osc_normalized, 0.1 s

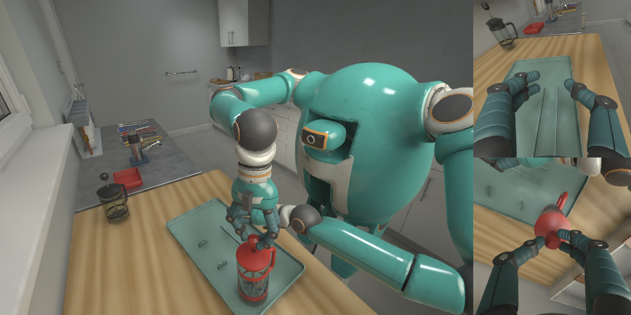R 458 112 189, 4 3 -100, -60 80 0, 18, tips 0 -19 145, 12 15 146, -12 17 146. L 384 -84 87, 28 -88 -38, -95 -22 -20, 38, tips 0 28 145, 12 -27 147, -12 -27 146. Base. Camera 645 387 546, -44 -78 -45, -86 50 -4

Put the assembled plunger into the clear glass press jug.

[0.000, 0.000, 0.000, 0.000, 0.000, 0.000, 0.62, 0.000, 0.000, 0.000, 0.000, 0.011, 0.000, 0.000, 0.006, 0.001, 0.000, 0.000, 0.000, 0.000, 0.000, 0.000, 0.40, 0.000, 0.000, 0.000, 0.000, 0.000, 0.000, 0.000, 0.000, 0.000, 0.000, 0.000, 0.000]
